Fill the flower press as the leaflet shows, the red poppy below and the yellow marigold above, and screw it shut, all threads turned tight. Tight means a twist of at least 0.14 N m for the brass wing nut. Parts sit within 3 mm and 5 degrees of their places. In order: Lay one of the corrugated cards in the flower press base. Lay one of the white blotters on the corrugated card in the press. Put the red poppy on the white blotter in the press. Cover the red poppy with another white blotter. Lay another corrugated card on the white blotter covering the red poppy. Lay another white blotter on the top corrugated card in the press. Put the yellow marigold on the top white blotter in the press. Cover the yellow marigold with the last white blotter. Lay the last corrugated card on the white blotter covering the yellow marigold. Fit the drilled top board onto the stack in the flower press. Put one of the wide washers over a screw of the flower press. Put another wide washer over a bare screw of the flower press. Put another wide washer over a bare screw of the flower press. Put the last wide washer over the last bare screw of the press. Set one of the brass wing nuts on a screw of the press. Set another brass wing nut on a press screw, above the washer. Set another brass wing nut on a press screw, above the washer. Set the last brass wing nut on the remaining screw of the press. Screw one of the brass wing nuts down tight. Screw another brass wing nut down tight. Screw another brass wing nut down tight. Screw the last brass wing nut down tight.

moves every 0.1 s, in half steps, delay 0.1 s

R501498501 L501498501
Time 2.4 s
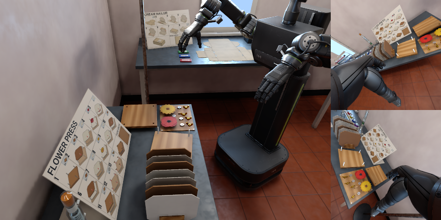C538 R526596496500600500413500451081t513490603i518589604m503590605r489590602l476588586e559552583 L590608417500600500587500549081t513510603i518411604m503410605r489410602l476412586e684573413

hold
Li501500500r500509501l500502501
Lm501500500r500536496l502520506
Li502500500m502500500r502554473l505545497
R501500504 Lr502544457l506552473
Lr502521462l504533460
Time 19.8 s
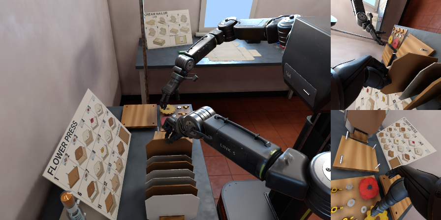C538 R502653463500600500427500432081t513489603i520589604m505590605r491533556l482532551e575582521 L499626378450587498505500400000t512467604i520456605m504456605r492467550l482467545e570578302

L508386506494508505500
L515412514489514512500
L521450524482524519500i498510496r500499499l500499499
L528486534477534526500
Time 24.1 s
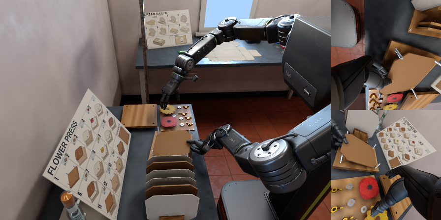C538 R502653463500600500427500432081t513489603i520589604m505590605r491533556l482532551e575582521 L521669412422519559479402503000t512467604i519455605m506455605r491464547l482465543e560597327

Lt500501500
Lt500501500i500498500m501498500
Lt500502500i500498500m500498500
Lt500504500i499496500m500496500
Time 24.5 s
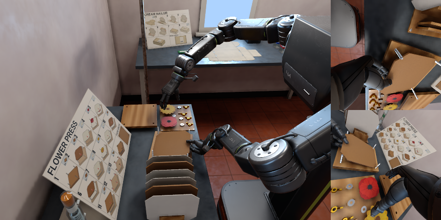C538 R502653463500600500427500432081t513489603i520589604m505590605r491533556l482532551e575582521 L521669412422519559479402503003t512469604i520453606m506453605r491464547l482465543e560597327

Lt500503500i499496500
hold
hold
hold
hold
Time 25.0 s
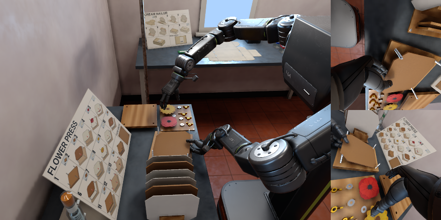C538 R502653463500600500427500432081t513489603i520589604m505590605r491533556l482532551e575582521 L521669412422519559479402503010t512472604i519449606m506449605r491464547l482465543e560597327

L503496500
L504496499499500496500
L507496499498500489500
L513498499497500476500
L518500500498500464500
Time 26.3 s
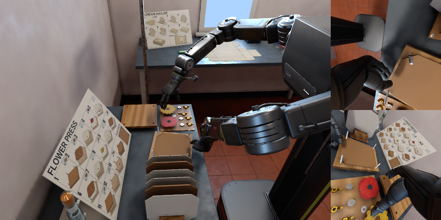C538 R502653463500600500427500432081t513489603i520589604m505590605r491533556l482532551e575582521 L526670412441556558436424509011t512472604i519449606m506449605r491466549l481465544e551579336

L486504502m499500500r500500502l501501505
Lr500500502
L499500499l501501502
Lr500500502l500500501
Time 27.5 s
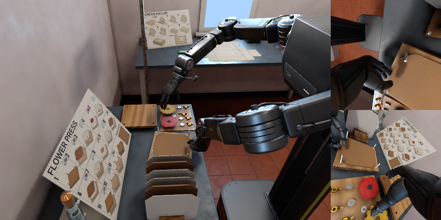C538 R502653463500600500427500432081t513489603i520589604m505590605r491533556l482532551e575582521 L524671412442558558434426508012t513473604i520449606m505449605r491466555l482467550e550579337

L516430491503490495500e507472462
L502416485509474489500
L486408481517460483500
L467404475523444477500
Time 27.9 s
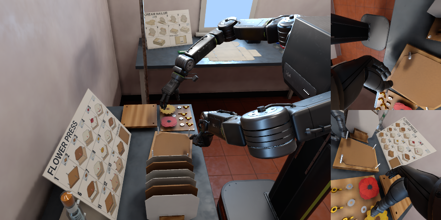C538 R502653463500600500427500432081t513489603i520589604m505590605r491533556l482532551e575582521 L526662411441558556432427504012t513473604i520449606m505449605r491466555l482467550e551576331

L458402471527436473500
L451402466529430472500
L448404463529428469500e523470450
L449412457529428469500e524472452
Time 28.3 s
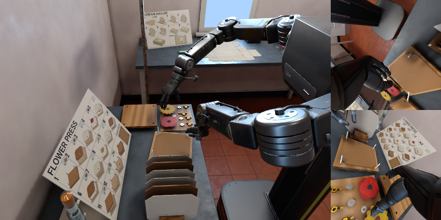C538 R502653463500600500427500432081t513489603i520589604m505590605r491533556l482532551e575582521 L519647407433561543426438472012t513473604i520449606m505449605r491466555l482467550e555570322

L449422449530426468500e526474453
L450436437530426471500
R501498499 L450446429530426471500
L453458419529426469500
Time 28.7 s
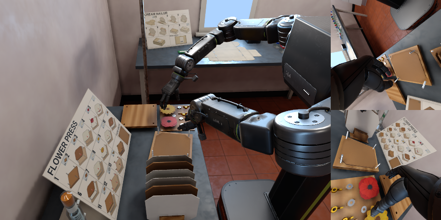C538 R502653463500600500427500432081t513489603i520589604m505590605r491533556l482532551e575582521 L511634399430567525436458435012t513473604i520449606m505449605r491466555l482467550e559566314

L456468414529428469500
L460476413529428469500e532498455
L464484414529430472500e534498460
L472494420527434473500e530496465
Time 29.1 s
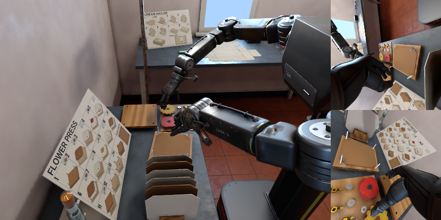C538 R502653463500600500427500432081t513489603i520589604m505590605r491533556l482532551e575582521 L503629385436576509463480410012t513473604i520449606m505449605r491466555l482467550e564565306

L483504427524438476500e529498469
L492510440520448480500e521498479
L497512454515460484500e517500483
L500508473509476489500e510502491
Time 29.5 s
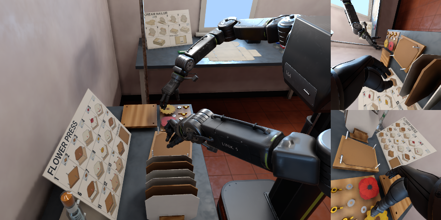C538 R502653463500600500427500432081t513489603i520589604m505590605r491533556l482532551e575582521 L500629373446584500494496400012t513473604i520449606m505449605r491466555l482467550e569564301

Le504502496
hold
hold
hold
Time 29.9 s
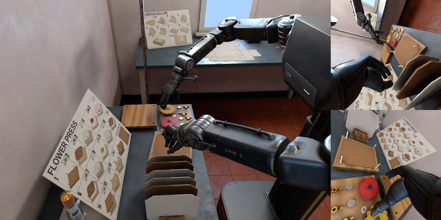C538 R502653463500600500427500432081t513489603i520589604m505590605r491533556l482532551e575582521 L499630370450587498505500400012t513473604i520449606m505449605r491466555l482467550e571564300

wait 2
L504512502
L504526502
L504546502
L506556500t500498500i500504499m500502500
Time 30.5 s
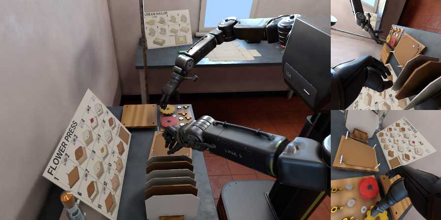C538 R502653463500600500427500432081t513489603i520589604m505590605r491533556l482532551e575582521 L500632370450587498505500400012t513473604i520449606m505449605r491466555l482467550e570565300

L506552500t500496500i500506500m500505500e491524511
L506538500e492516509
L504522502t500496500i500505500m500505500e494510508
L504510502t500496500i500505499m500505500e497502503
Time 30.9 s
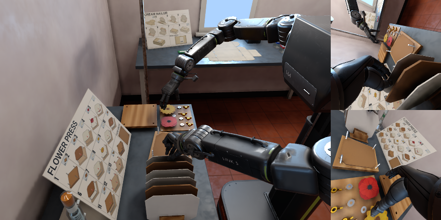C538 R502653463500600500427500432081t513489603i520589604m505590605r491533556l482532551e574582521 L500640370450587498505500400005t513470604i520453606m505452605r491466555l482467550e569569301

Lm500505500
Lt500499500i500501500m500502500
Lt500493497i499504498m500502498l500500499
Lt501485494i498508497m500505496r500500498l500500498
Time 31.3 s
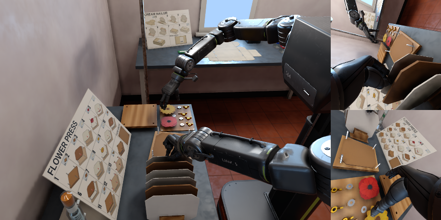C538 R502653463500600500427500432081t513489603i520589604m505590605r491533556l482532551e575583521 L500641370450587498505500400000t513468605i520456606m505456606r491466555l482467550e569569302

L501498499t502480491i497510495m499508494l501500498
L503488500t502482492r500500498l501499498
L503472500t502482492i497511496m499508496r500500498l501499498
L503446500r500500498
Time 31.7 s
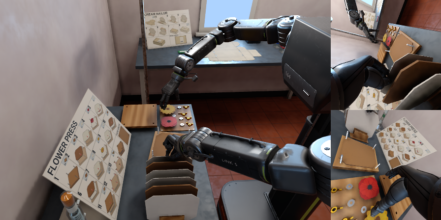C538 R502653463500600500427500432081t513489603i520589604m505590605r491533556l482532551e575583521 L500641370450587498505500400000t513466604i520457605m504457604r491466553l482467548e569569302

L503424500r500500498l500500498
L503398500
L503380500i495510495r500500498l500500498e518450484
L503368500e518444487
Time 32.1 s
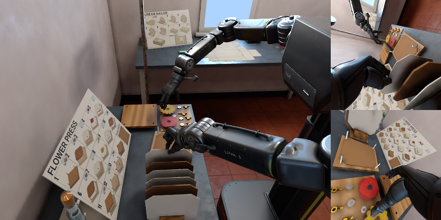C538 R502653463500600500427500432081t513489603i520589604m505590605r491533556l482532551e575583521 L500631370450587498505500400000t513467604i522458605m504457604r491466551l482466546e571564300

L505366503499502501500e516444491
L509386510495508507500r500499498l500499498e510450499
L513410518489514512500e504458504
L519450531482524519500
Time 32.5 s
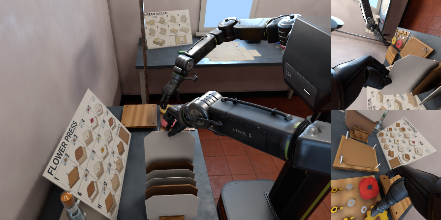C538 R502653463500600500427500432081t513489603i520589604m505590605r491533556l482532551e575582521 L500610370449586498504499400000t512466604i520458605m504457605r492466549l482466544e573556298

L527484543477534526500
L534522553470542532500t503481492r500499499
L537546560465548536500
L540562566464552540500
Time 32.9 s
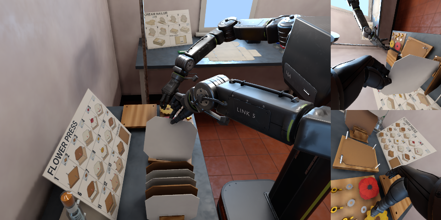C538 R502653463500600500427500432081t513489603i520589604m505590605r491533556l482532551e575582521 L503605376439579497489487401000t512466604i520458605m504457605r492465548l482465543e573552299

L540568566464554540500
L541570568462554542500
L541570568462556542500
L541570568462556542500
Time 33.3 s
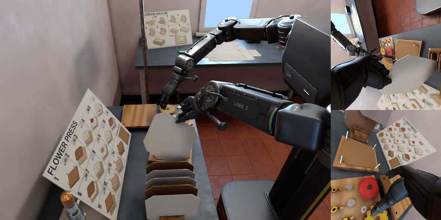C538 R502653463500600500427500432081t513489603i520589604m505590605r491533556l482532551e575582521 L508615387423563502467463413000t512466604i520458605m504457605r492464547l482465543e567554305

L540570566462556542500
L540570566462554542500
L539570565462554542500
L539572562462554542500
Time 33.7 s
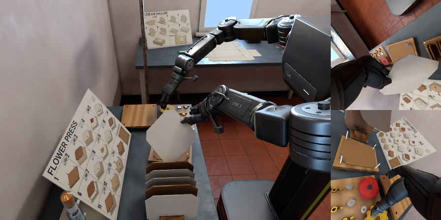C538 R502653463500600500427500432081t513489603i520589604m505590605r491533556l482532551e575582521 L514626398413546516455438436000t512466604i520458605m504457605r492464547l482465543e560560313

L536572559462554542500
L531574550462554542500
L524578540462554542500
L517584525462556542500
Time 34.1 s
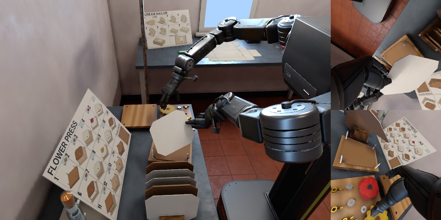C538 R502653463500600500427500432081t513489603i520589604m505590605r491533556l482532551e575582521 L519637408411531534457417464000t512466604i520458605m504457605r492464547l482465543e554567323

L512588513462554542500
L507578505468546536500
L504564499474536528500
L503540497483524517500
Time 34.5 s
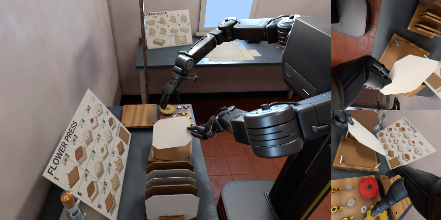C538 R502653463500600500427500432081t513489603i520589604m505590605r491533556l482532551e575582521 L521650412418521554471404493000t512466604i520458605m504457605r492464547l482465543e552574330

L503520497
hold
Lt504482492i496511495
hold
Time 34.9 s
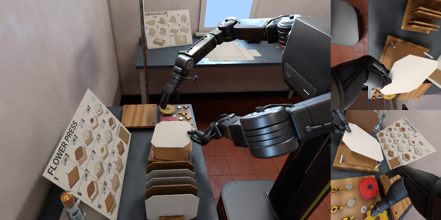C538 R502653463500600500427500432081t513489603i520589604m505590605r491533556l482532551e575582521 L521655412423519560479402503000t512466604i520458605m504457605r492464547l482465543e551576332

hold
hold
Lt503482492i502512495m501505498
hold
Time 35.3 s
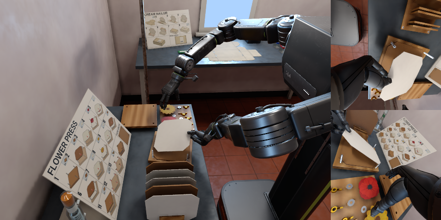C538 R502653463500600500427500432081t513489603i520589604m505590605r491533556l482532551e575582521 L521655412423519560479402503000t513466604i514457605m504459604r492464547l482465543e551576332

L503502497499498501500t501482492e503512497
L504508499496496504500e504522499
L506516498491496505500e505532503
L506522498490494506500e505534506
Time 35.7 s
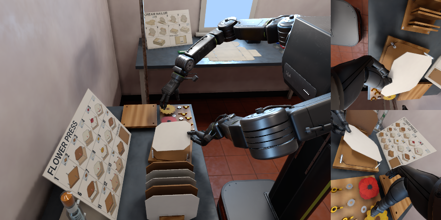C538 R502653463500600500427500432081t513489603i520589604m505590605r491533556l482532551e575582521 L521656412422519560479402504000t514466604i519457605m506458605r492464547l482465543e552578332

L504530496
L503536497496496504500
L501542499497498503500
L501544499
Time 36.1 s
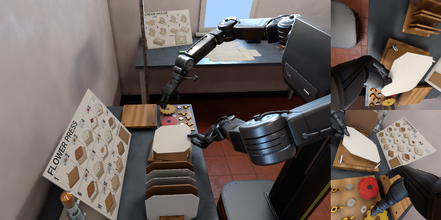C538 R502653463500600500427500432081t513489603i520589604m505590605r491533556l482532551e575582521 L522660412420519557482402507000t514466604i519457605m506458605r492464547l482465543e553583333

L501544499
L500540497
L501528499
Lt500486494i498508496m499505497
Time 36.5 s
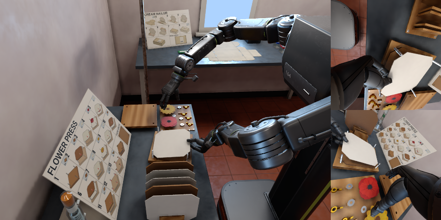C538 R502653463500600500427500432081t513489603i520589604m505590605r491533556l482532551e575582521 L521667412420519556482402508000t514466604i519457605m506458605r492464547l482465543e554589335

Lt500495498i500503499m499502499
Lt500501500i500499500m500499500
Lt500501500i500499500m500499500
Lt500502500i500498500m500498500
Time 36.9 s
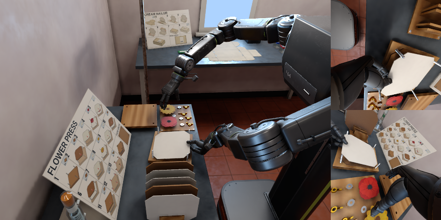C538 R502653463500600500427500432081t513489603i520589604m505590605r491533556l482532551e575582521 L521669412420519556482402508000t514468604i520456606m506457605r492464547l482465543e554590335

Lt500502500i500497500m500498500
Lt500505500i500493500m500493500r500501501l500500501
Lt499505500m500493500r500502503l501502502
Lt499502500m499495500r500501505l500502504
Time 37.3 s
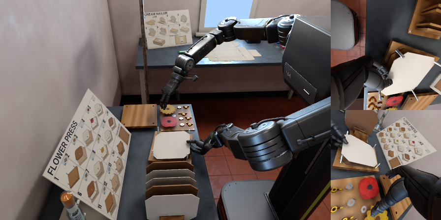C538 R502653463500600500427500432081t513489603i520589604m505590605r491533556l482532551e575582521 L521669412420519556482402508005t514470604i519453605m506453605r492465547l482465543e554590335

Ll500501503
Lm499497501r500500502l500500502
L501498499m499496501r500500502l500500501
Ll500500501
L501496499m500496501r500500502l500500501
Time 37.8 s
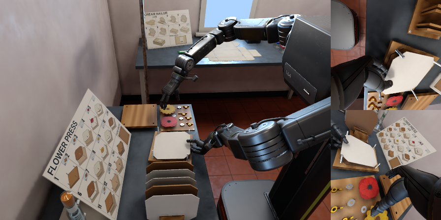C538 R502653463500600500427500432081t513489603i520589604m505590605r491533556l482532551e574582521 L521669412420519556482402508011t513473604i519448606m505450605r492466552l482467547e554590335

L503496497500500497500m500496501r500500502l501500501
L506496498501500486500l501500501
L511498498502500475500l500500501e492474499
L514498498501502465500t500501500r500500501l500500502e489464499
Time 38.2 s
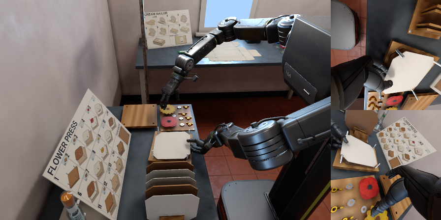C538 R502653463500600500427500432081t513489603i520589604m505590605r491533556l482532551e574582521 L522669412420521556480402508012t513472604i519448606m505447605r492466555l482467548e554589335

L516498500500502457500m500501500e485456508
L518498500500502455500e482448516
L518498500500502452500m500502500e482446522
L518500500500502452500e481444530
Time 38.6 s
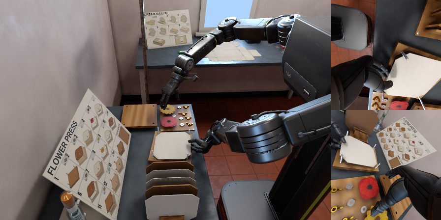C538 R502653463500600500427500432081t513489603i520589604m505590605r491533556l482532551e575582521 L524669412427537557460409509013t513473604i519448606m505447606r492466555l482467550e552583335

L515498502501500453500e480440541
L507500502501500462500e483448544
L494500502502500475500
L484500503
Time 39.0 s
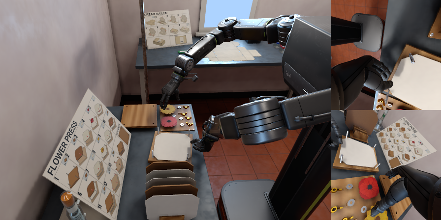C538 R502653463500600500427500432081t513489603i520589604m505590605r491533556l482532551e575582521 L527670412439554557439422509013t513473604i519448606m505448606r492466555l482467550e549574340

L480500502502498493500e496496520
L486502499e500506506
hold
L499500499500500500500
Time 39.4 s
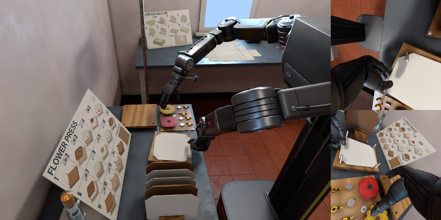C538 R502653463500600500427500432081t513489603i520589604m505590605r491533556l482532551e575582521 L524671413442558558434426508013t513473604i519448606m505448606r492466555l482467550e548572344

hold
hold
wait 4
L506500498
hold
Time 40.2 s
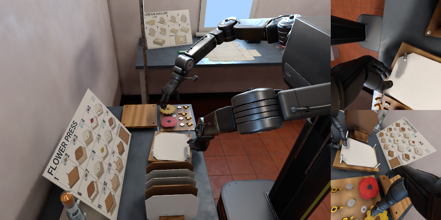C538 R502653463500600500427500432081t513489603i520589604m505590605r491533556l482532551e575582521 L523671413442558558434426508013t513473604i519448606m505448606r492466555l482467550e548572344

hold
hold
hold
L507488496e502502487
L513474497e506502468
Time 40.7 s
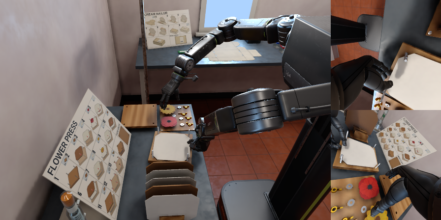C538 R502653463500600500427500432081t513489603i520589604m505590605r491533556l482532551e575582521 L524671413442558558434426508013t513473604i519448606m505448606r492466555l482467550e548573344

L520452490e510496448
L524436482e517496429
L522424459e524482412
L521422436e531474403
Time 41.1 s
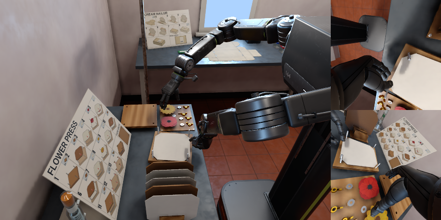C538 R502653463500600500427500432081t513489603i520589604m505590605r491533556l482532551e575582521 L526665411442558557434426508013t513473604i519448606m505448606r492466555l482467550e549572337

L517422413e544470389
L513424400e554466386
L511424392
L512426390
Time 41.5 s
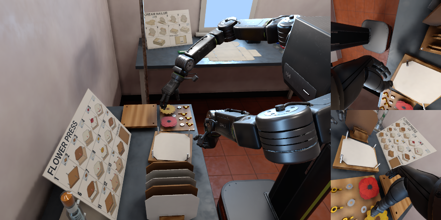C538 R502653463500600500427500432081t513489603i520589604m505590605r491533556l482532551e575582521 L528653400442558557434426508013t513473604i519448606m505448606r492466555l482467550e555568320

L511438404
L509450425
L507470454
hold
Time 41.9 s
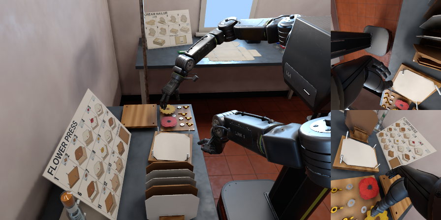C538 R502653463500600500427500432081t513489603i520589604m505590605r491533556l482532551e575582521 L530643384442558558434425508013t513473604i519448606m505448606r492466555l482467550e566561305

L503494492
hold
L501498499
hold
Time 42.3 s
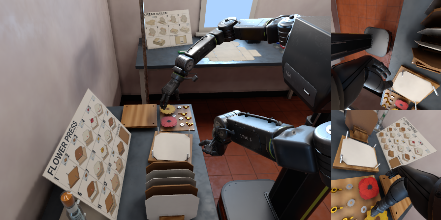C538 R502653463500600500427500432081t513489603i520589604m505590605r491533556l482532551e575582521 L530641381442558558434426508013t513473604i519448606m505448606r492466555l482467550e568560303

hold
hold
hold
hold
L500498500
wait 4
R503498497
R502498490500504500500
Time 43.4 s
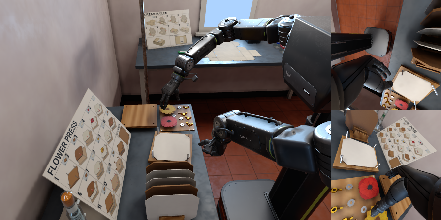C538 R502653463500600500427500432081t513489603i520589604m505590605r491533556l482532551e575582521 L530641381442558558434426508013t513473604i519448606m505448606r492466555l482467550e568560303

R501500477499508501500
R500502452497514500500
R500504428497522500500
R498506401496530498500
